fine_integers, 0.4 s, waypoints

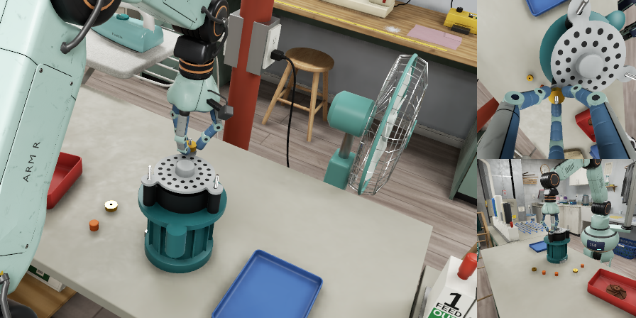R 477 -171 216, 1 -1 -100, -23 97 -1, 21, tips 0 -18 147, 16 9 147, -16 9 147. Base. Camera -286 -227 733, 82 -4 -58, 4 -99 13
47661,-17089,21552,-3695,31136,-108,2051,0,-1849,14655,1578,898,14652,-1578,894,14683,0,0,0

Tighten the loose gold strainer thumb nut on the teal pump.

47614,-17026,21599,11317,29234,-55,540,0,-697,14167,183,194,13927,-196,71,13921,-3,16,3
